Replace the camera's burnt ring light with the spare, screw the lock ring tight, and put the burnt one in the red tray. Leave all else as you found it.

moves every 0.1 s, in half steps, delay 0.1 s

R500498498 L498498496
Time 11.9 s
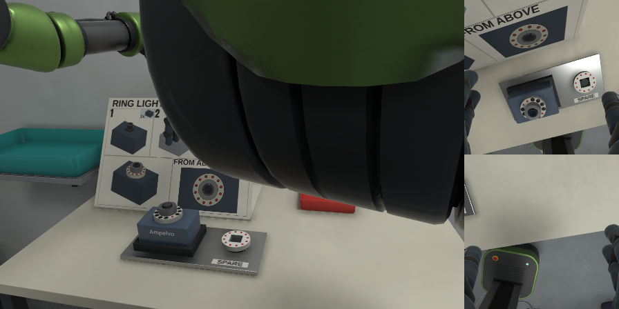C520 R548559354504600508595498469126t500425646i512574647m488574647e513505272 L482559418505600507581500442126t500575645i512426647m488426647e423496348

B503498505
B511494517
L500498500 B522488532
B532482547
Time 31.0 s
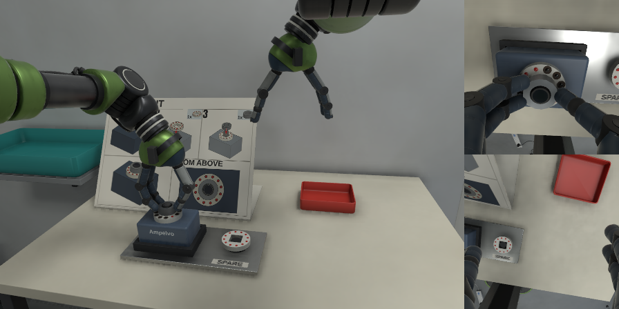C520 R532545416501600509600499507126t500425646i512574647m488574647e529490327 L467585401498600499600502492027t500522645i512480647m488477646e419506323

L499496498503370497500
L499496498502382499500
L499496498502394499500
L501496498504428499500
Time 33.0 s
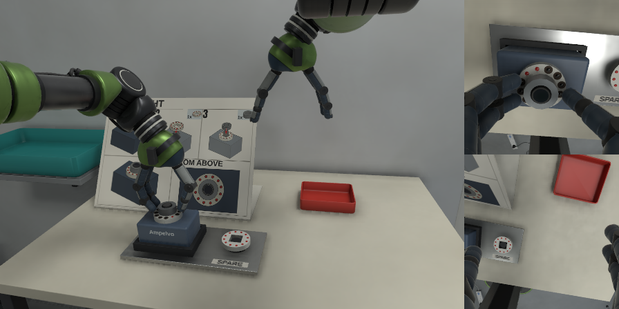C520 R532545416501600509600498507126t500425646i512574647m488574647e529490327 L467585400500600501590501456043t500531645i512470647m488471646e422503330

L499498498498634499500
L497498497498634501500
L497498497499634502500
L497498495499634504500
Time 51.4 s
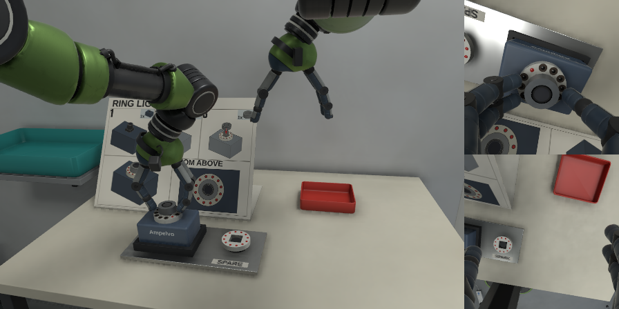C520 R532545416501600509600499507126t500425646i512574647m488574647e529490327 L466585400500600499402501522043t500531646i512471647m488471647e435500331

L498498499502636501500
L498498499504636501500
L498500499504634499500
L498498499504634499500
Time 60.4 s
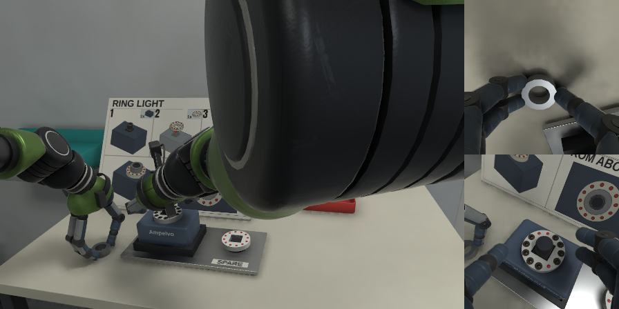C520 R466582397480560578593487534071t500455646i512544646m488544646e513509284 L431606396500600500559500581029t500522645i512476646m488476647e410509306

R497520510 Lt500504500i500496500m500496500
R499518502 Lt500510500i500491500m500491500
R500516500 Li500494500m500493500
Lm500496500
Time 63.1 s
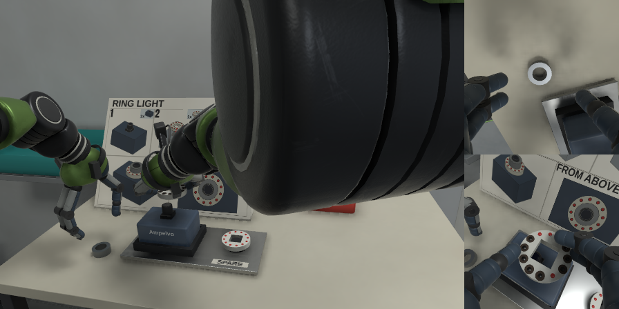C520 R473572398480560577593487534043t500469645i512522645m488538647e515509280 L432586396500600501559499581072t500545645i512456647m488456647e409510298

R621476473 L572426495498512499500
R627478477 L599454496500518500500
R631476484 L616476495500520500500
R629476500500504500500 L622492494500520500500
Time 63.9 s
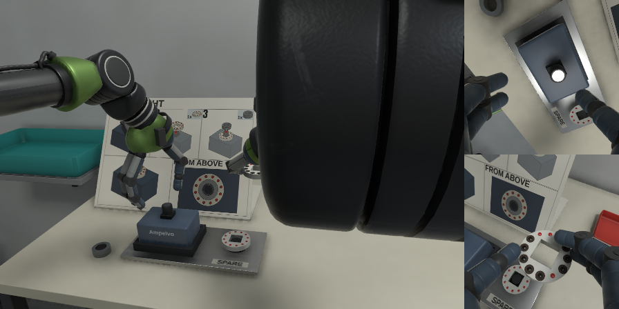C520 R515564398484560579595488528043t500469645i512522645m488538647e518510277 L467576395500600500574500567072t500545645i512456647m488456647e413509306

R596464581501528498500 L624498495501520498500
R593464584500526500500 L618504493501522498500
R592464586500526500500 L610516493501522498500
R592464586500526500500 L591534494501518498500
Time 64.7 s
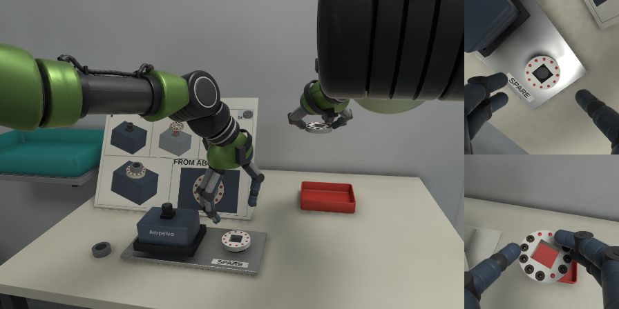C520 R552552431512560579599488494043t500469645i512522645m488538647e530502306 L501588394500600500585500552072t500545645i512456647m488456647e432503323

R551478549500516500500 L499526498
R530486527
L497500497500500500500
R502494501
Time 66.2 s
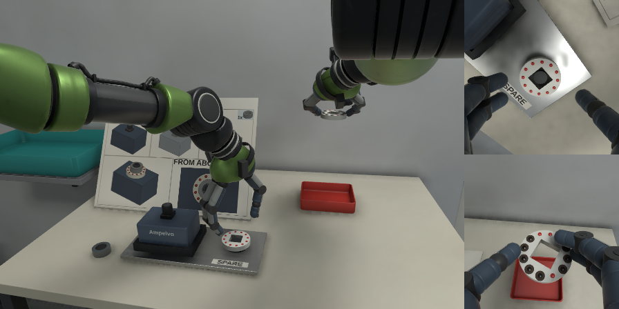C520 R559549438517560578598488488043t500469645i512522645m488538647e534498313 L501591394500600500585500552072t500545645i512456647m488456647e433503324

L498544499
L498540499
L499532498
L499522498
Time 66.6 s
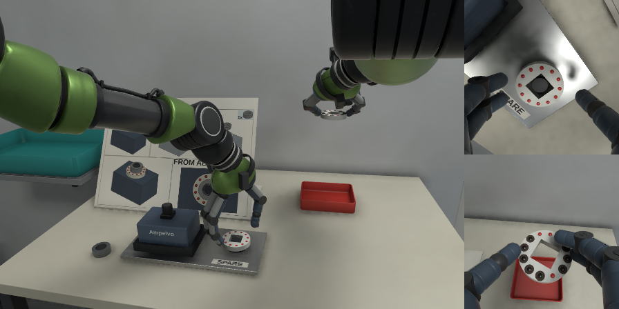C520 R559549438517560578598488488043t500469645i512522645m488538647e534498313 L501599394500600500585500552072t500545645i512456647m488456647e436500328

L497512497
L499504498
hold
hold
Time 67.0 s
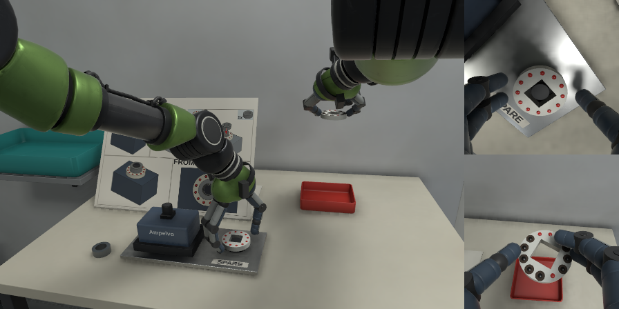C520 R559549438517560578598488488043t500469645i512522645m488538647e534498313 L501602394500600500585500552072t500545645i512456647m488456647e437500329

hold
Lt500495500i500504500m500504500
Lt500487500i500512500m500512500
Li500512500m500512500
Lt500488500i500512500m500512500
Lt500499500i500508500m500504500
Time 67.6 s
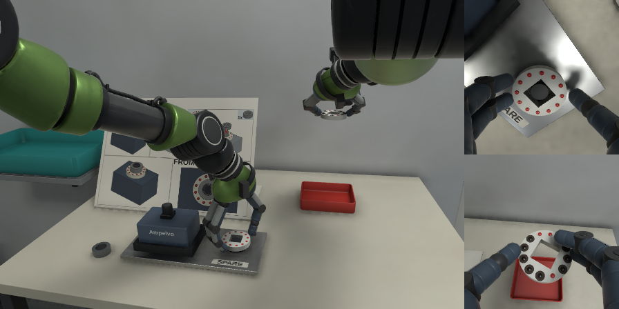C520 R559549438517560578598488488043t500469645i512522645m488538647e534498313 L501602394500600500585500552054t500536645i512465647m488465647e437500329

Lt500495499i500503499m500503499
Lt500490498i500506499m500506499
Lt500485497i500508498m500509498
L499496498i500509498
L499484498t500486497i500511498m500511498
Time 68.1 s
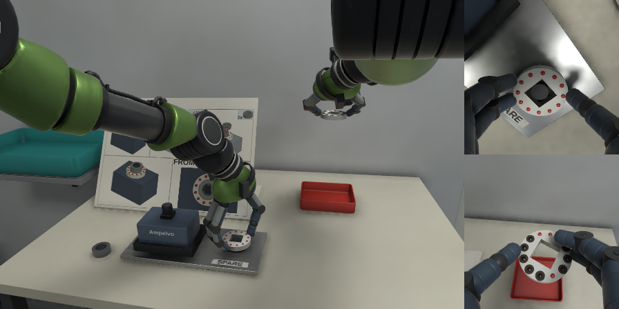C520 R559549438517560578598488488043t500469645i512522645m488538647e534498313 L501602394500600500585500552051t500534645i512466647m488466647e437500329

Rt500509499m500481496 L499468498
L499442498
R497496497 L494422498
L487402501
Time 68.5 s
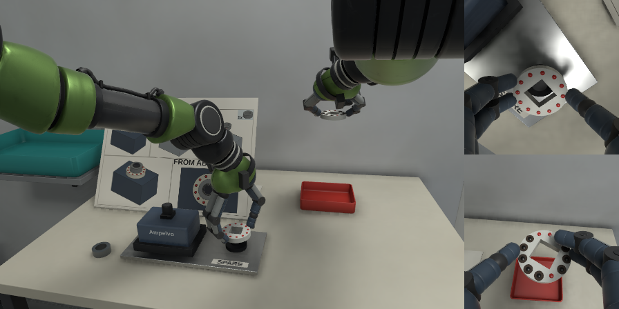C520 R559549438517560578598488488044t500468645i512522645m488537647e534498313 L501593394500600500585500552051t500534645i512466647m488466647e433503324

L472400503
L442418509
L408446516
L386472522
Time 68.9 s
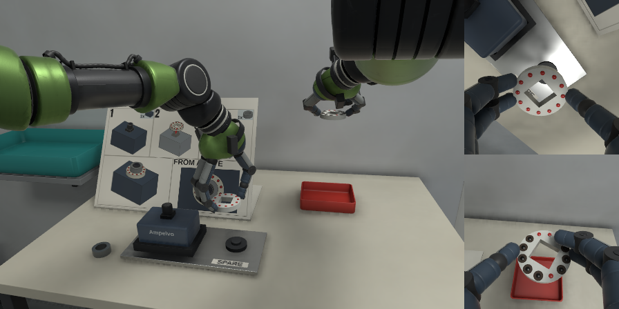C520 R559549437517560578598488488044t500468645i512522645m488536647e534498313 L495579395500600500585499552051t500534645i512466647m488466647e428505320

L378490522
L386500520
L404506517
L430514512
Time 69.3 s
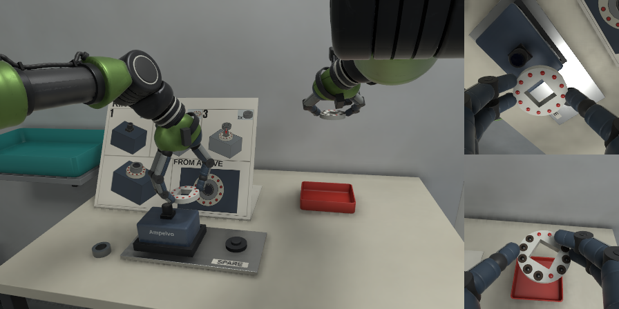C520 R559549438517560578598488488044t500468645i512522645m488536647e534498313 L472577399501600500585499552051t500534645i512466647m488466647e418508314

L457522507
L479520502
hold
hold
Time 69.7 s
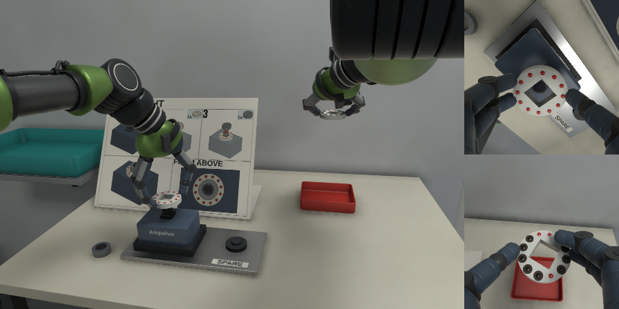C520 R559549438517560578598488488044t500468645i512522645m488536647e534498313 L467581401500600500585500552051t500534645i512466647m488466647e417508314

L499498498
hold
L499500498
L499506498
L497514495502502501500
L497522495
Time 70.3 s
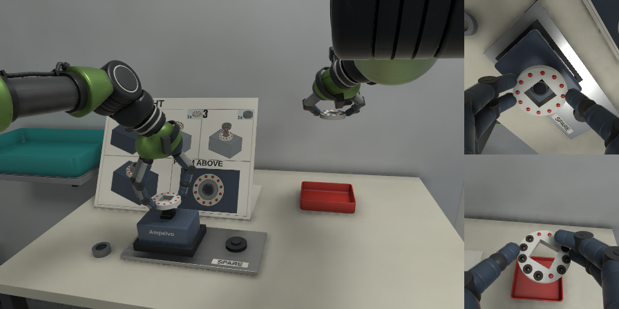C520 R559549438517560578598488488044t500468645i512522645m488536647e534498313 L466582401500600500585500552051t500534645i512466647m488466647e417508314

L497526495
L499524498500500500500
L501520498
L501518498
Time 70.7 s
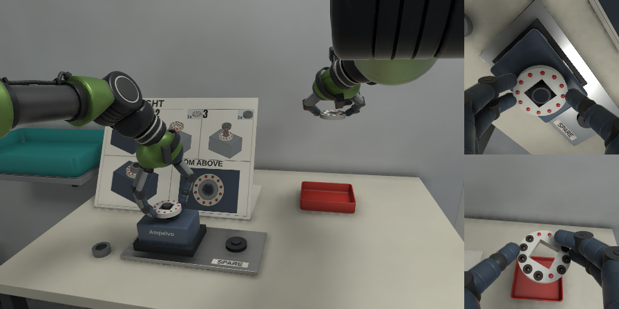C520 R559549438517560578598488488044t500468645i512522645m488536647e534498313 L466586400500600500586500551051t500534645i512466647m488466647e417508314

L498516499
hold
hold
hold
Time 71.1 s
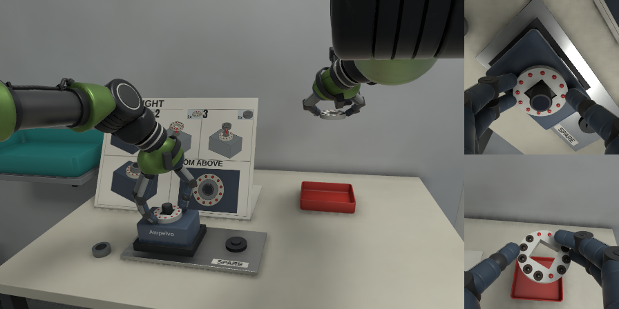C520 R559549438517560578598488488044t500468645i512522645m488536647e534498313 L466588400500600500586500551051t500534645i512466647m488466647e417508315

hold
hold
L499500498
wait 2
Lt500493499i500506499m500506499
Lt500499500i500500501m500500501
Lt500502500i500498500m500498500
Lt500502500i500497500m500497500
Lt500503500i500496500m500496500
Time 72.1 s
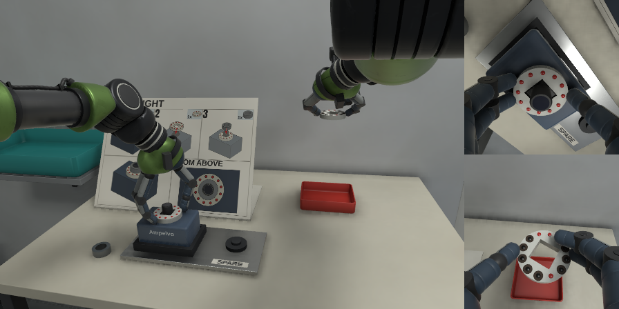C520 R559549438517560578598488488044t500468645i512522645m488536647e534498313 L466588400500600500586500551054t500536645i512465647m488465647e417508315

Lt500506500i500493500m500493500
Li500492500m500493500
Li500493500m500493500
Li500495500m500495500
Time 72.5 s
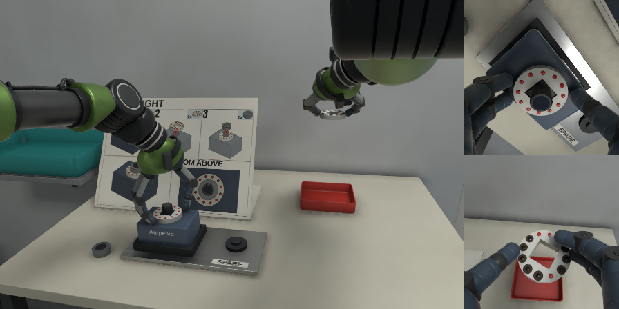C520 R559549438517560578598488488044t500468645i512522645m488536647e534498313 L466588400500600500586500551064t500541645i512460647m488460647e417508315

Lm500496500
hold
Lm500499500
L498486499
L499464498i500500499m500501500
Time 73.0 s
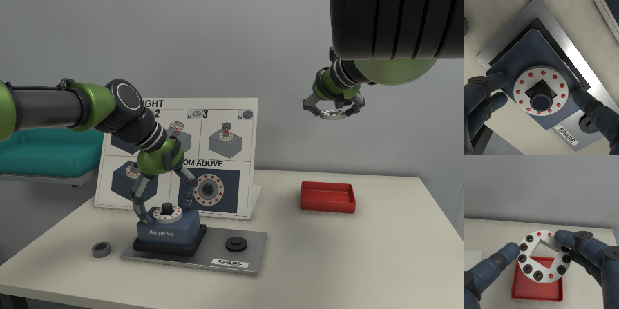C520 R559549438517560578598488488044t500468645i512522645m488536647e534498313 L466588400500600500586500551069t500542645i512456647m488456647e417508315

L492444498500498500500i500502500m500502500
L481438495500494500500m500503500
L454450493500486500500
L420472490500474500500i500501500
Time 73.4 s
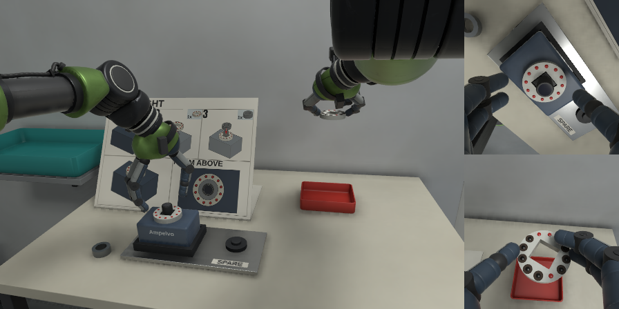C520 R559549438517560578598488488044t500468645i512522645m488536647e534498313 L464579400500600500585500553068t500542645i512457647m488457647e416508313

L392494487500466500500
L380504483500462500500
L384512484500460500500
L400522487499462502500
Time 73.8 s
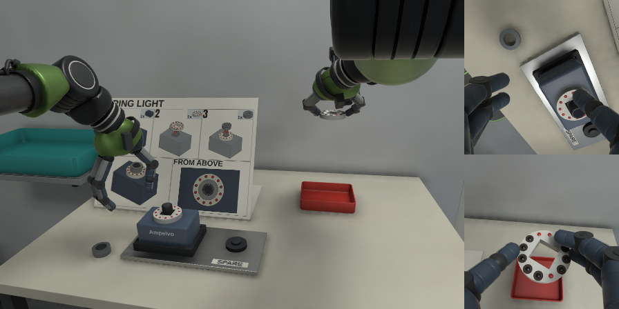C520 R559549438517560578598488488044t500468645i512522645m488536647e534498313 L446578398500600500572499569067t500542645i512458647m488458647e411510304

L420542490499470502500
L442566492
L462576494
L480574497502498501500
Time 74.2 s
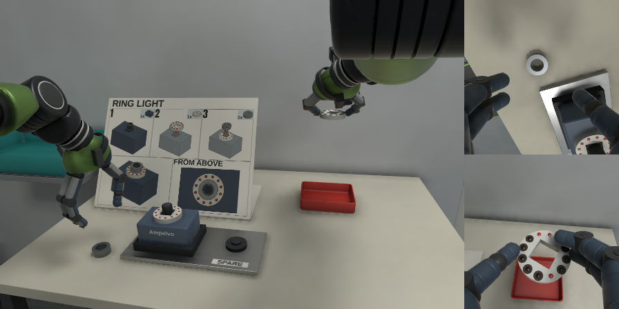C520 R559549438517560578598488488044t500468645i512522645m488536647e534498313 L431588396500600500560500580067t500542645i512458647m488458647e410510300

L492554498
hold
L499508496
hold
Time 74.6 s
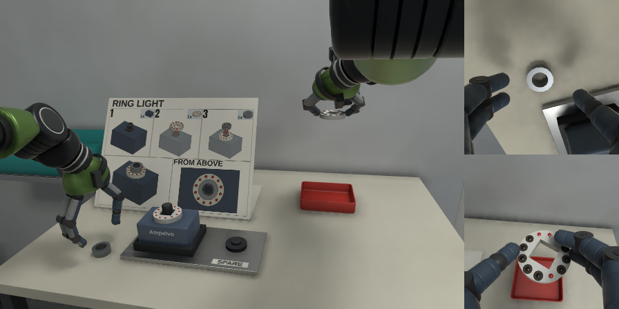C520 R559549438517560578598488488044t500468645i512522645m488536647e534498313 L430596397500600500559500581067t500542645i512458647m488458647e410510301

hold
hold
L500518500t500495500i500505500m500505500
L500534500
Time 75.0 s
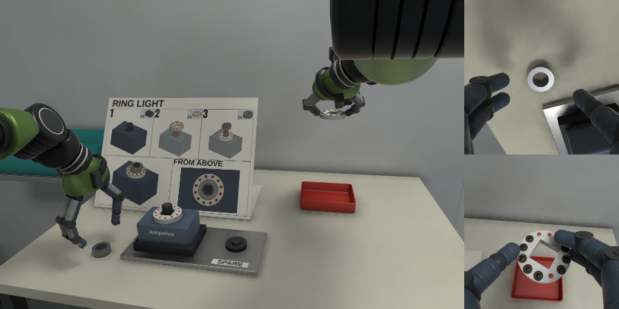C520 R559549438517560578598488488044t500468645i512522645m488536647e534498313 L430596396500600501559500581066t500542645i512459647m488459647e410510301

L500544500t500495500i500505500m500505500
L500542500t500495500i500505500m500505500
L501534498500500500500t500495500i500505500m500505500
L499524496t500499500i500501500m500501500
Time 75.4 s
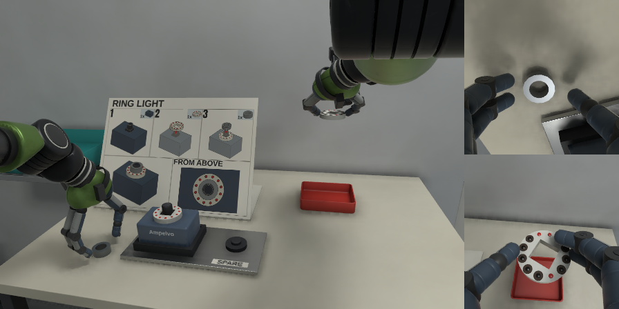C520 R559549438517560578598488488044t500468645i512522645m488536647e534498313 L431604396500600500559500581053t500535645i512465647m488465647e410509305

L499512498t500495500i500504500m500504500
Lt500499500i500502500m500502500
Lt500495499i500504499m500504499
Lt500501500i500501500m500501500
hold
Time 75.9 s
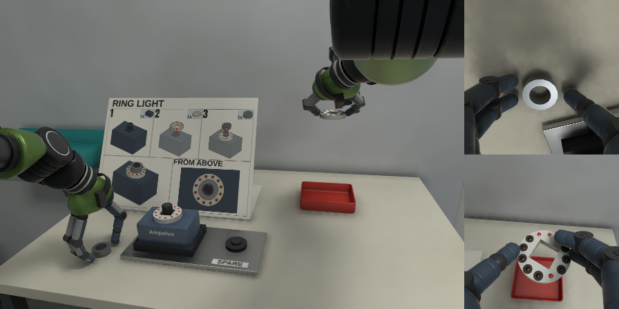C520 R559549438517560578598488488044t500468645i512522645m488536647e534498313 L430606396500600500559500581047t500532645i512468646m488468646e410509306

Lt500497501i500503501m500503501
Lt500489500i500512500m500512500
Li500512500m500512500
Lt500499500i500502500m500502500
Lt500496499i500503499m500504499
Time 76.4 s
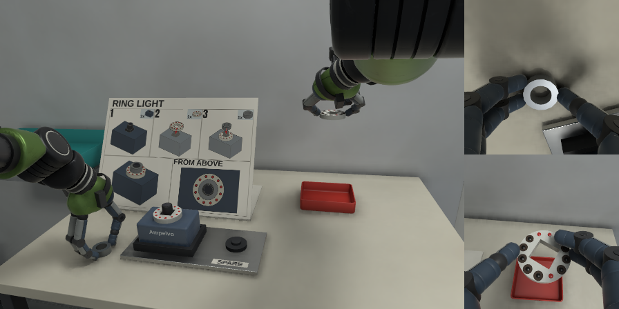C520 R559549438517560578598488488044t500468645i512522645m488536647e534498313 L430606396500600500559500581030t500524645i512477647m488477647e410509306

Lt500490497i500506498m500507498
L501494498t500486496i500511497m500511497
L501474498
L501448498i500511497m500511497
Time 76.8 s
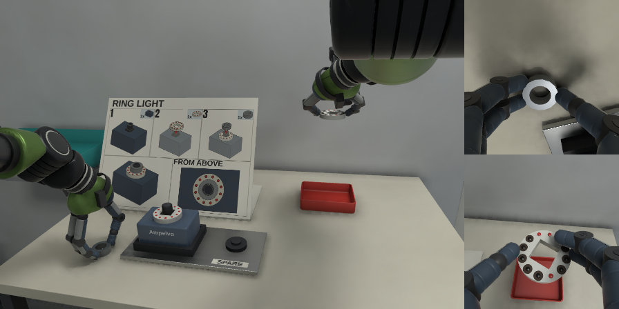C520 R559549438517560578598488488044t500468645i512522645m488536647e534498313 L431604396500600500559500581027t500522645i512478646m488478647e410509305

L501418498
L502398499
L513390499i500510497m500510497
L531396502
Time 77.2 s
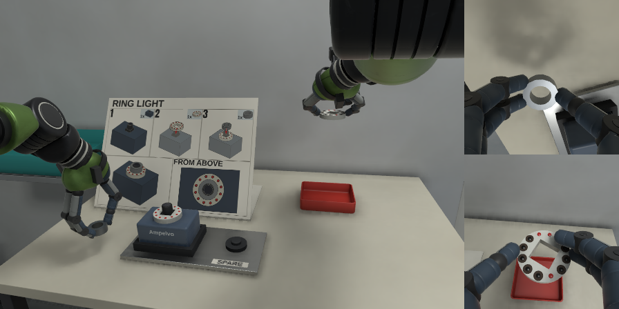C520 R559549438517560578598488488044t500468645i512522645m488536647e534498313 L431588396500600501559500581027t500522645i512478646m488478647e409510299

L564420507
L594446512
L615474513
L622488515
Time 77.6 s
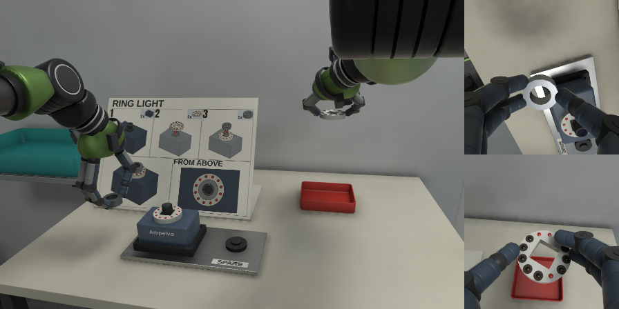C520 R559549438517560578598488487044t500468645i512522645m488536647e534498313 L446577399500600500559500581027t500522645i512478646m488478647e411510302

L611500510
L595504510
L567514506
L543520504
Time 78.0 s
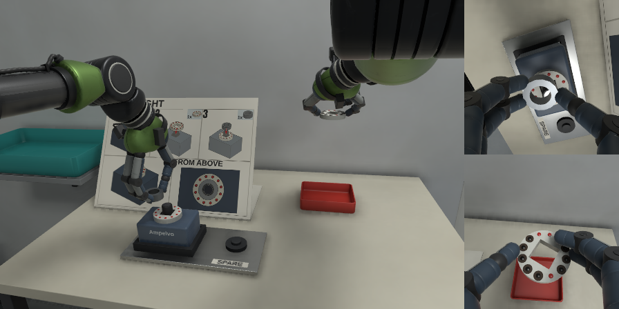C520 R559549438517560578598488487044t500468645i512522645m488536647e534498313 L462578400499600500559500581027t500522645i512478646m488478647e414509308

L519518499
hold
Rt500511498m500483497 L501502498
hold
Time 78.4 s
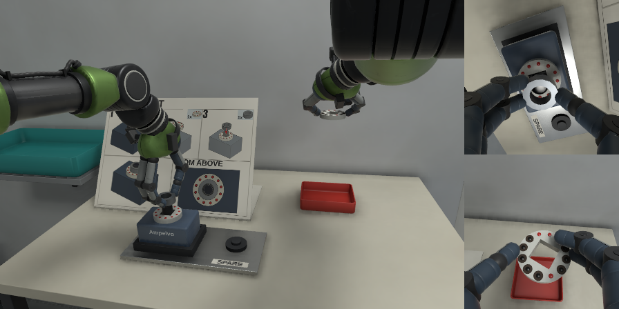C520 R559549438517560578598488488044t500468645i512522645m488537647e534498313 L467580401500600500559500581027t500522645i512478646m488478647e416508311

hold
L499504498
L497510495
L497516495
L497520497500498500500
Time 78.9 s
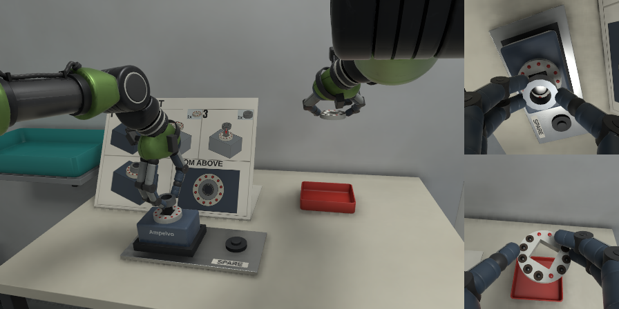C520 R559549438517560578598488488044t500468645i512522645m488537647e534498313 L466582401500600500559500581027t500522645i512478646m488478647e416508311

L498518499
L499514498500506500500
L499508498500536500500
L499502498500570500500
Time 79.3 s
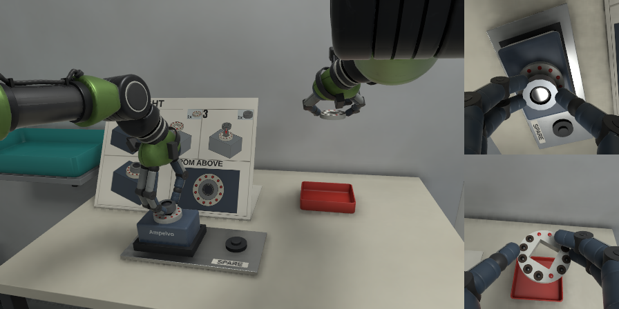C520 R559549438517560578598488488044t500468645i512522645m488537647e534498313 L466585401500600500559500580027t500522645i512478646m488478647e417508312

L499500498500598500500
L499500498500614500500
L499500498499624498500
L499500498499630498500
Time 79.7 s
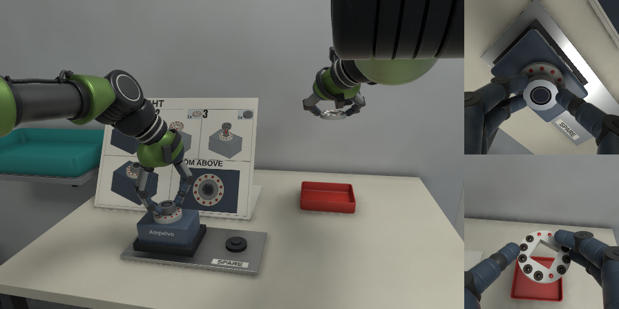C520 R559549437517560578598488488044t500468645i512522645m488537647e534498313 L466585400499600500595501532027t500523645i512478646m488479646e418507319

L499500498499630498500
L499500498498630499500
L499500498498630499500
L499500498498630499500
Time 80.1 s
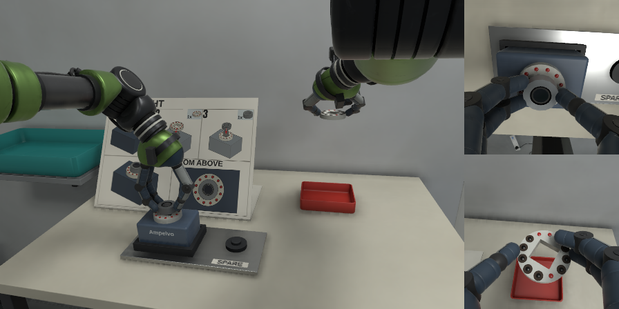C520 R559549437517560578598488487044t500468645i512522645m488537647e534498313 L466585400500600501589501454027t500523645i512479646m488479646e423502332

L498500499498630501500
L496500499498630501500
L496500499499630502500
L497500497499630502500
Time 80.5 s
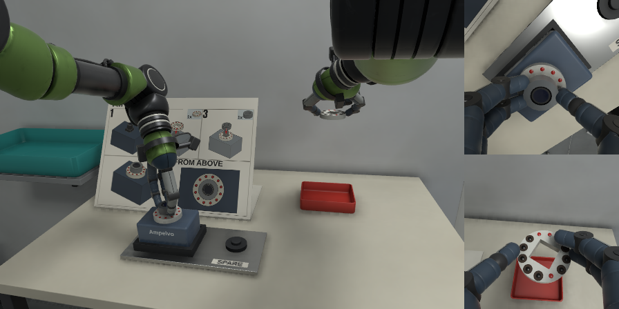C520 R559549437517560578598488487044t500468645i512522645m488537647e534498313 L466585400500600501529501404027t500523645i512479646m488479646e430494345

L497500497499630502500
L496500499499630502500
L496500499499630502500
L496500499501630502500
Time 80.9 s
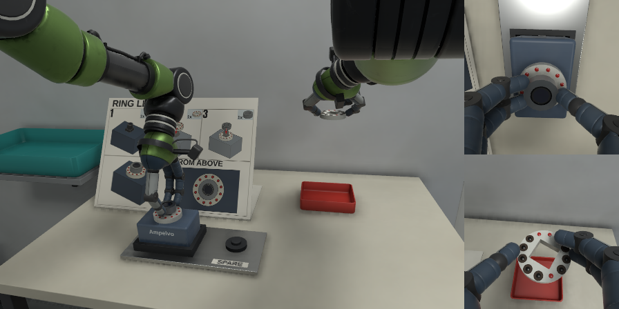C520 R559549438517560578598488487044t500468645i512522645m488537647e534498313 L466585400501600500452501412027t500523645i512479646m488479646e437491347

L496500499501630502500
L496500499501630502500
L498500499501630502500
L498500499503632503500
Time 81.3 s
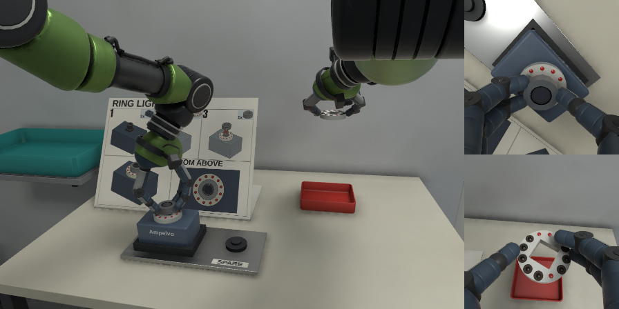C520 R559549437517560578598488488044t500468645i512522645m488537647e534499313 L466585400501600499404501474027t500523645i512479646m488479646e437496338

L498500501504632501500
L498500501502630501500
L498500501502630501500
L498500499504630501500
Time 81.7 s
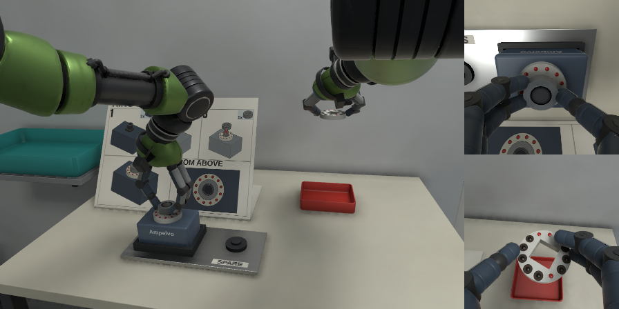C520 R559549437517560578598488488044t500468645i512522645m488537647e534498313 L466585400501600499414501551027t500523645i512479646m488479646e430503325

L500500500504630499500
L500500500502630499500
L500500500502626499500
L498500499502618499500
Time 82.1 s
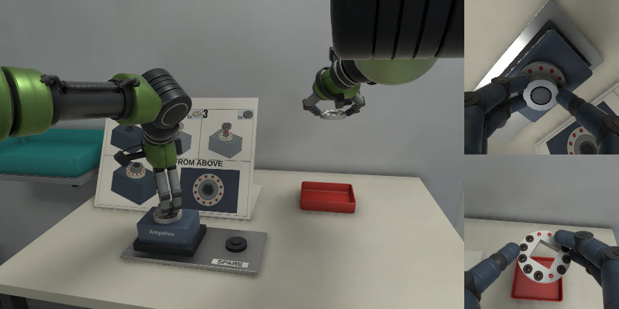C520 R559549438517560578598488488044t500468645i512522645m488537647e534498313 L466585400500600498477502597027t500523645i512479646m488479646e421507315

L500500500502604499500
L500500500504568499500
L500500500502534499500
L498500499502510499500
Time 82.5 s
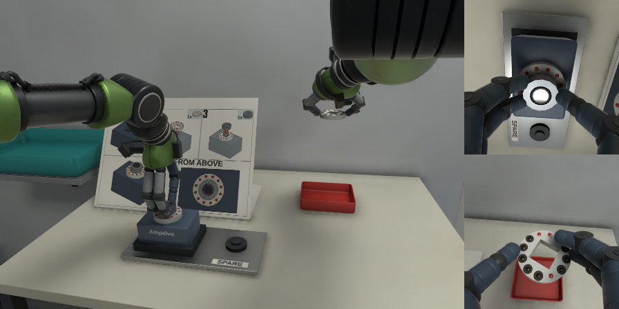C520 R559549438517560578598488488044t500468645i512522645m488537647e534498313 L466585401499600500532501595027t500523645i512479646m488479646e418508312

hold
hold
Lt500491497i500506498m500507498
L500500500501494498500t500497499i500502499m500502499
L498500499501478498500t500501500i500499500m500499500
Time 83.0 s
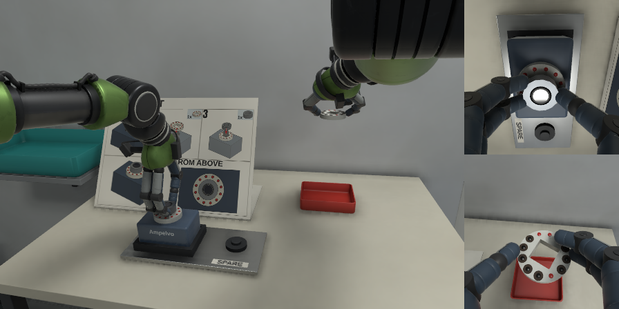C520 R559549437517560578598488488044t500468645i512522645m488537647e534498313 L466585401500600500534500594027t500523645i512478646m488478646e418508312

L498500499500456500500t500502500i500498500m500498500
L499500498500426500500t500503500i500497500m500497500
L501500498500402500500t500504500i500496500m500496500
L500498500502384501500t500506500i500495500m500495500
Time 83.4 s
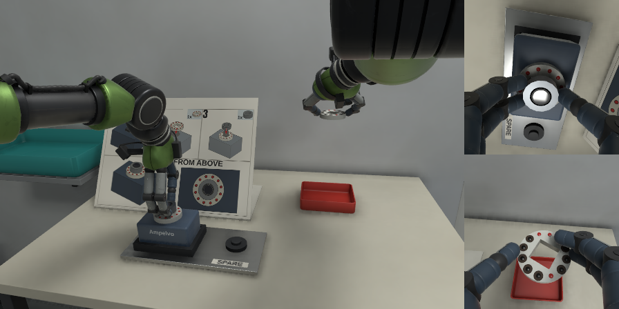C520 R559549438517560578598488488044t500468645i512522645m488537647e534498313 L466586400500600499503501600033t500526645i512476646m488476646e420508314

L500496500502374501500t500506500m500496500
L500496500501368502500t500503500
L498496499499366502500
L498496499499366502500
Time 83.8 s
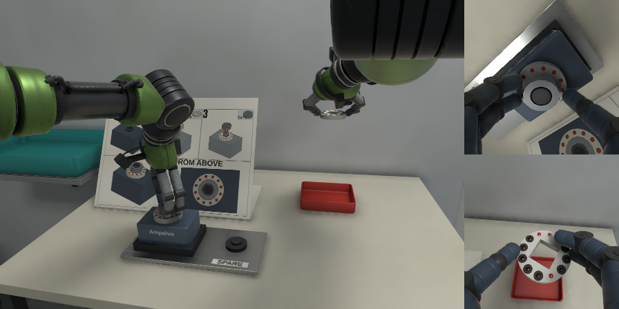C520 R559549438517560578598488487044t500468645i512522645m488537647e534498313 L466586400501600500440501580043t500532645i512472646m488471646e426505320

L498496499499366502500
L499498498499366502500
L497498497498366499500
L497496495498366499500i500499500
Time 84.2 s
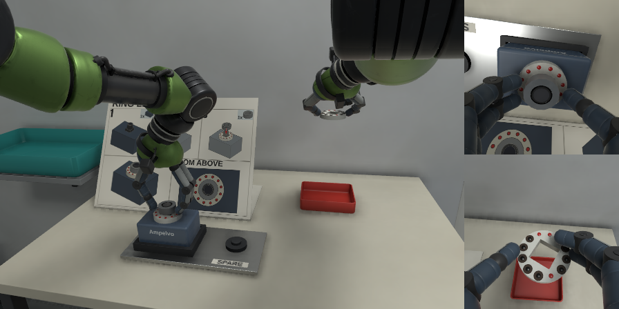C520 R559549438517560578598488487044t500468645i512522645m488537647e534498313 L466586401500600501400500510043t500531645i512471646m488471646e436499333

L497496495498366499500
L499496496498366499500
L499496496499366498500
L499496498499366498500
